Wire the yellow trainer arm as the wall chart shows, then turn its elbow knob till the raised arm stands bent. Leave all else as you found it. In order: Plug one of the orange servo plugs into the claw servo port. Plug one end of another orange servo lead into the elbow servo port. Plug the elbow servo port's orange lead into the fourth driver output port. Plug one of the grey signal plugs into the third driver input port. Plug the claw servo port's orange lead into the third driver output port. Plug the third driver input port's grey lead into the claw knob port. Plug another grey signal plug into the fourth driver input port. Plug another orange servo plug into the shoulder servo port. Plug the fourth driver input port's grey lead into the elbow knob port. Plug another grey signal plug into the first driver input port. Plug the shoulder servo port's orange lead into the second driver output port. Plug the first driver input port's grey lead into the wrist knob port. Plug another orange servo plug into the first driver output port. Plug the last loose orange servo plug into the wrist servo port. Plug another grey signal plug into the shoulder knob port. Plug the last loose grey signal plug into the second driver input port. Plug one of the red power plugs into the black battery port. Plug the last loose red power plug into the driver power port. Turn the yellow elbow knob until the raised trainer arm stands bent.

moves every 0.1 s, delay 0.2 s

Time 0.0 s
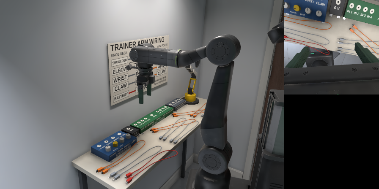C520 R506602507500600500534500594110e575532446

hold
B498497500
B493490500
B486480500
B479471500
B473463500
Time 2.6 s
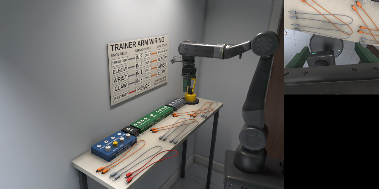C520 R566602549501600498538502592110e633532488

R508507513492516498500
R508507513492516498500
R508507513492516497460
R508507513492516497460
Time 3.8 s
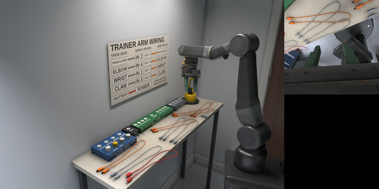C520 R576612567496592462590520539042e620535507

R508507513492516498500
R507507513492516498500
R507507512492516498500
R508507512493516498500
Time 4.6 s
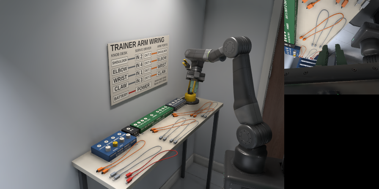C520 R582618578480583448598517490017e618540523

R507507512492516498500
R508507512492516498500
R508507513493516497500
R508506512493515497500
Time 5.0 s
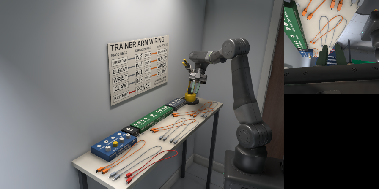C520 R585622585468576444592510461017e620543531

R506506511493514498500
R505504508495511499500
R503502505497507499500
hold
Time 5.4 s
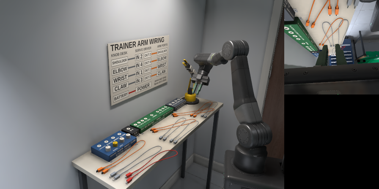C520 R588625590459572444582502443017e622546537

hold
hold
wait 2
R500499498
hold
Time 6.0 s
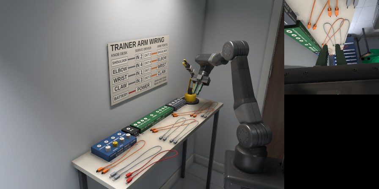C520 R589625592456571444578500438017e623547538

R500499498
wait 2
R500501499
R500507499e501507500
R500514499e501516500
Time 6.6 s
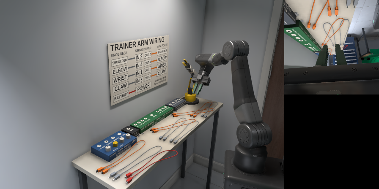C520 R589625591456571444578500438017e623546538

R500521499e501521500
R501525499e500522502
R501525499e500521502
R500521499e500520501
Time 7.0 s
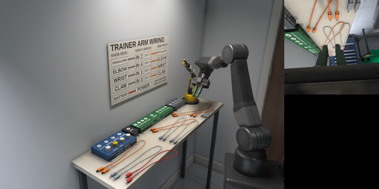C520 R589631591456571444578500438017e623552538

R500518499e500519500
R500517499e500519499
R500518499e501520499
R500519499e500521499
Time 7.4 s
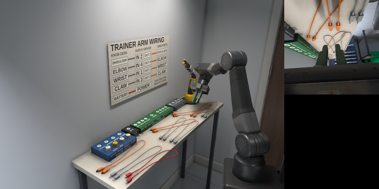C520 R589642591456571444578500438017e623561539

R500520499e500521500
R500516499e501520499
R500509499e501515498
hold
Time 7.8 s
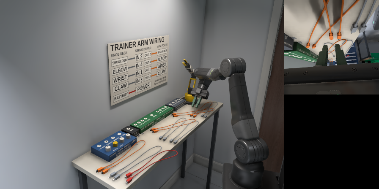C520 R589650591456571444578500438017e623570539

hold
hold
hold
hold
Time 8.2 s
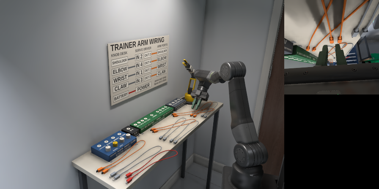C520 R589652591456571445578500438017e623574538

R498504496
R495509492
R492513489
R491515488
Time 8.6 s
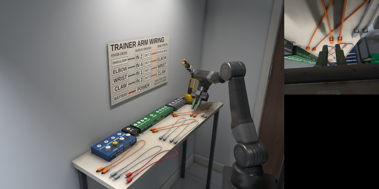C520 R588653591456571444578500438017e623574538

R492513490
R495508493
R498504496
R499500498
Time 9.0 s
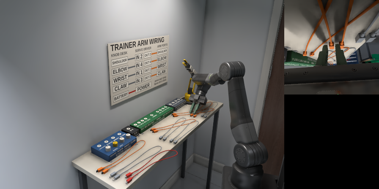C520 R585659587456571444578500438017e621574537

R500499499
R500499499500500500483
hold
hold
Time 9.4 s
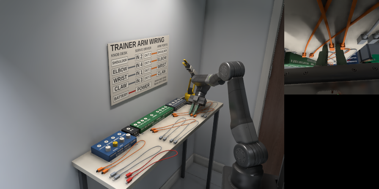C520 R584660586456571444579500438017e621573537

hold
hold
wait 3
R500493500501500500500
R500487501503499501500
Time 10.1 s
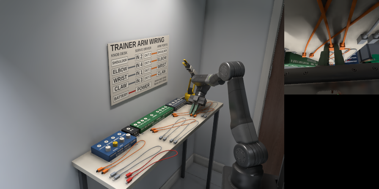C520 R584660586456571444579499438011e621573537

R498482502507495501500
R497480505511492501500
R496481507514490502500
R495483508515489502500
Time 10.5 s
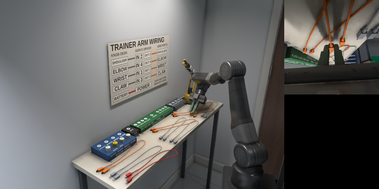C520 R584657586457572446579502439011e621572534

R495484508516489502500
R495484508516489502500
R496483508516489502500
R495484509516489502500
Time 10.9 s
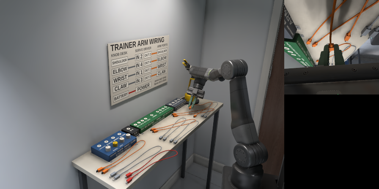C520 R582648590463583458588517457011e621569528

R495483508516489502500
R496484508515489502500
R496485509516489502500
R498488511516489502500
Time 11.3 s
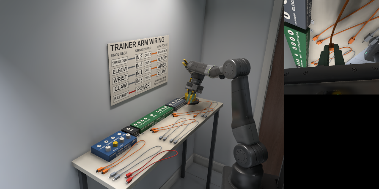C520 R580641594466590472593528478011e621567522

R501492513516490502500
R504496516516490502500
R506498517516489501500
R506499517516489501500
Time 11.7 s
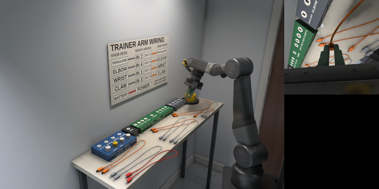C520 R579636599467593486594533498011e622565517

R507499517516489502500
R507499517516489502500
R506499517516489502500
R506499517516489502500
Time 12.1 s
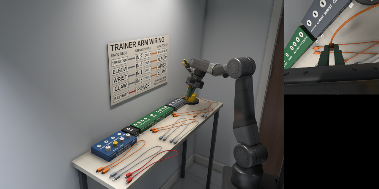C520 R581636607465594503592533522011e624564515

R506499517516489502500
R506499517516489502500
R505499517516489502500
R504500516516489502500
